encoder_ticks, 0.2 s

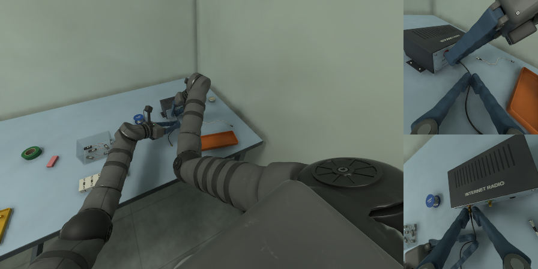R joints 50 -16 44 83 131 116 -60, 712 -292 48, 53 27 -80, -12 -91 -39, 7. L joints 47 -16 -31 44 -127 59 -72, 650 -268 27, 21 -89 -40, -95 -29 14, 0. Camera 87 -44 577, 57 -38 -72, -56 -83 0
2615,1866,2549,2995,3533,3373,1365,7,2582,1869,1699,2552,601,2714,1228,0

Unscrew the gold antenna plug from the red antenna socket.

2558,1873,2380,3016,3467,3313,1433,15,2581,1870,1699,2554,600,2714,1229,0
